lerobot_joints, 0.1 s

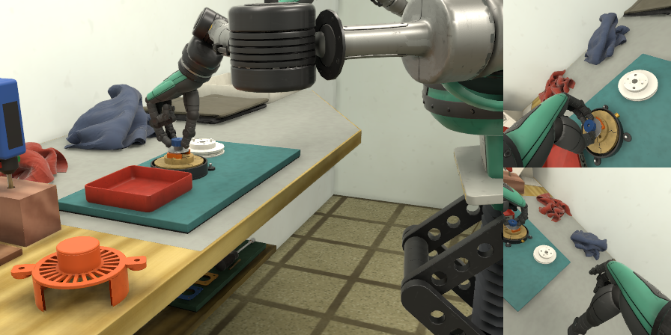R joints 50 77 -16 132 -106 91 -135, 429 -279 207, 0 0 -100, 100 0 0, 72, tips 15 -12 123, 16 105 124, 6 44 74, -10 40 67, -22 39 60. L joints 97 33 -90 101 59 -67 56, 559 22 81, -1 0 -100, -96 30 1, 17, tips 14 -31 124, 24 -63 125, 6 -63 125, -10 -41 58, -21 -40 53. Torso joints 229. Base. Camera 170 1009 339, 24 -93 -28, -97 -24 -2
{"right_j1.pos": 50.5, "right_j2.pos": 77.4, "right_j3.pos": -15.9, "right_j4.pos": 132.4, "right_j5.pos": -106.2, "right_j6.pos": 90.9, "right_j7.pos": -135.5, "right_grip.pos": 75, "right_thumb_x.pos": 15.1, "right_thumb_y.pos": -12.3, "right_thumb_z.pos": 123.0, "right_index_x.pos": 15.6, "right_index_y.pos": 105.5, "right_index_z.pos": 123.8, "right_middle_x.pos": 5.9, "right_middle_y.pos": 43.7, "right_middle_z.pos": 74.4, "right_ring_x.pos": -10.1, "right_ring_y.pos": 39.8, "right_ring_z.pos": 66.5, "right_little_x.pos": -21.7, "right_little_y.pos": 39.2, "right_little_z.pos": 60.1, "left_j1.pos": 96.7, "left_j2.pos": 33.4, "left_j3.pos": -89.8, "left_j4.pos": 100.7, "left_j5.pos": 58.9, "left_j6.pos": -67.3, "left_j7.pos": 56.3, "left_grip.pos": 18, "left_thumb_x.pos": 13.5, "left_thumb_y.pos": -30.5, "left_thumb_z.pos": 124.0, "left_index_x.pos": 24.0, "left_index_y.pos": -63.1, "left_index_z.pos": 125.3, "left_middle_x.pos": 6.1, "left_middle_y.pos": -62.7, "left_middle_z.pos": 125.1, "left_ring_x.pos": -9.8, "left_ring_y.pos": -40.7, "left_ring_z.pos": 58.4, "left_little_x.pos": -21.4, "left_little_y.pos": -40.1, "left_little_z.pos": 53.2, "t1.pos": 229.0, "forward.pos": 0.0, "left.pos": 0.0, "turn_left.pos": 0.0}

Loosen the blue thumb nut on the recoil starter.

{"right_j1.pos": 50.3, "right_j2.pos": 77.6, "right_j3.pos": -15.7, "right_j4.pos": 132.4, "right_j5.pos": -106.1, "right_j6.pos": 90.7, "right_j7.pos": -135.5, "right_grip.pos": 75, "right_thumb_x.pos": 14.9, "right_thumb_y.pos": -12.0, "right_thumb_z.pos": 123.1, "right_index_x.pos": 15.7, "right_index_y.pos": 105.6, "right_index_z.pos": 124.2, "right_middle_x.pos": 5.9, "right_middle_y.pos": 43.6, "right_middle_z.pos": 74.3, "right_ring_x.pos": -9.9, "right_ring_y.pos": 40.4, "right_ring_z.pos": 67.2, "right_little_x.pos": -21.0, "right_little_y.pos": 39.2, "right_little_z.pos": 60.8, "left_j1.pos": 98.0, "left_j2.pos": 24.1, "left_j3.pos": -91.0, "left_j4.pos": 96.4, "left_j5.pos": 53.3, "left_j6.pos": -86.7, "left_j7.pos": 86.4, "left_grip.pos": 3, "left_thumb_x.pos": 17.5, "left_thumb_y.pos": -43.5, "left_thumb_z.pos": 120.9, "left_index_x.pos": 23.0, "left_index_y.pos": -57.0, "left_index_z.pos": 124.1, "left_middle_x.pos": 5.9, "left_middle_y.pos": -56.8, "left_middle_z.pos": 122.3, "left_ring_x.pos": -9.8, "left_ring_y.pos": -41.7, "left_ring_z.pos": 56.4, "left_little_x.pos": -21.4, "left_little_y.pos": -41.1, "left_little_z.pos": 51.2, "t1.pos": 228.9, "forward.pos": 0.0, "left.pos": 0.2, "turn_left.pos": 0.0}
